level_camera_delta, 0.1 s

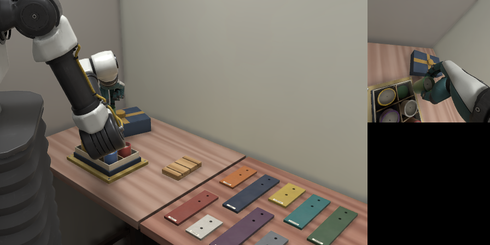R -256 599 1403, 0 100 1, -3 -1 100, 38, tips 15 19 124, 24 72 125, 6 73 125, -10 41 57, -22 41 51. Base. Camera 758, 0 42 91, 100 0 0

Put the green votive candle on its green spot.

R474510484500500500485t501515497i499494499m500493499r500502499l500501499 B500500500
